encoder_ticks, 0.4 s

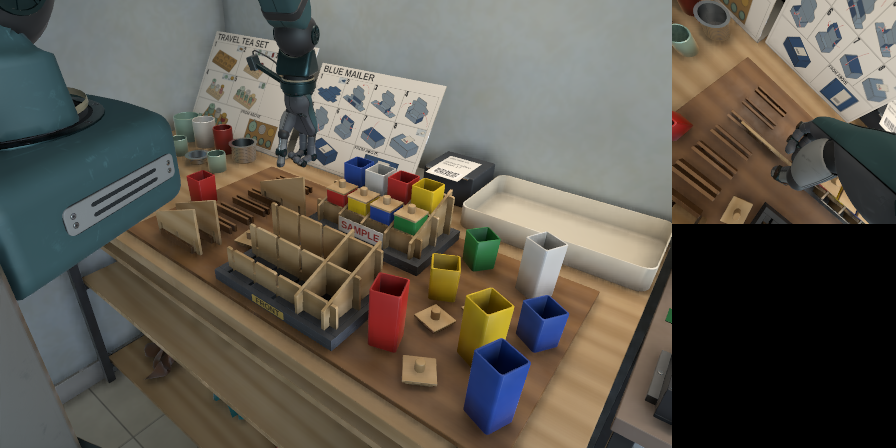R joints -1 57 87 35 20, 575 34 130, -57 20 -80, 75 -27 -60, 11, tips 16 43 123, 22 68 98, 5 70 104. Torso joints 748. Base. Camera -184 -377 498, 80 32 -51, 37 -93 0
2038,2702,3041,2449,2280,11,16,43,123,22,68,98,5,70,104,748,0,0,2048

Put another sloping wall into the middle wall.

2038,2714,3032,2446,2280,9,16,45,123,23,68,98,5,70,104,748,0,0,2048
